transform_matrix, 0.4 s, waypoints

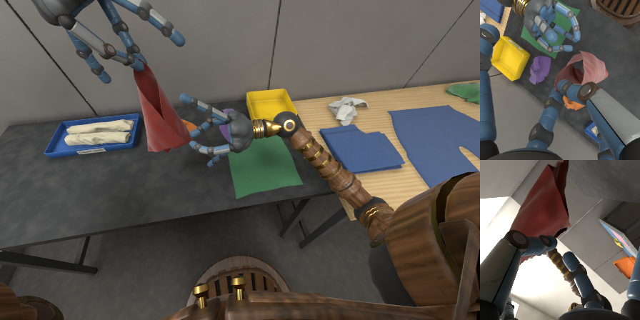R 512 57 225, 5 99 -9, -100 5 0, 19, tips 0 -19 178, 145 0 158, 0 19 177, -145 0 158. L 560 140 445, 0 -42 -91, -97 24 -11, 0, tips 0 8 180, 115 0 177, -2 -8 183, -116 0 177. Base. Head -10 54. Camera 108 -12 649, 58 -10 -81, -17 -99 0
right matrix: -0.002 -0.999 0.046 0.512 -0.089 0.046 0.995 0.057 -0.996 -0.002 -0.089 0.225; gripper: 0.019; thumb: 0.000 -0.019 0.178; index: 0.145 0.000 0.158; middle: 0.000 0.019 0.177; ring: -0.145 0.000 0.158
left matrix: -0.258 -0.966 -0.003 0.560 -0.875 0.235 -0.423 0.140 0.410 -0.107 -0.906 0.445; gripper: 0.000; thumb: 0.000 0.008 0.180; index: 0.115 0.000 0.177; middle: -0.002 -0.008 0.183; ring: -0.116 0.000 0.177
base: 0.000 0.000 0.000
head: -0.172 0.942

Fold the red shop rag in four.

right matrix: -0.003 -0.999 0.047 0.510 -0.089 0.047 0.995 0.084 -0.996 -0.001 -0.089 0.222; gripper: 0.000; thumb: 0.000 -0.012 0.174; index: 0.136 0.000 0.166; middle: 0.000 0.008 0.172; ring: -0.135 0.000 0.167
left matrix: -0.259 -0.966 -0.003 0.560 -0.875 0.236 -0.424 0.140 0.410 -0.107 -0.906 0.445; thumb: 0.000 -0.009 0.171; index: 0.116 0.000 0.177; middle: 0.000 0.019 0.168
